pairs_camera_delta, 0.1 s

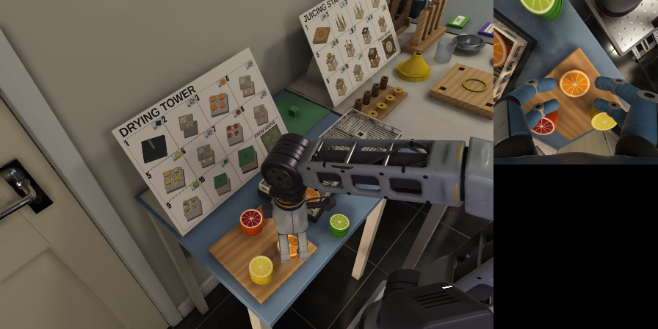R 94 167 781, 9 68 73, 8 73 -68, 52, tips 19 -34 133, 18 34 134, -18 35 134, -18 -35 134. Camera 1538, -9 -68 -73

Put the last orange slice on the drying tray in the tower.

position x=+3 y=+13 z=+16 thumb thumb_x=+0 thumb_y=+0 thumb_z=+0 index index_x=+0 index_y=+0 index_z=+0 middle middle_x=+0 middle_y=-1 middle_z=+0 ring ring_x=+0 ring_y=+0 ring_z=+0
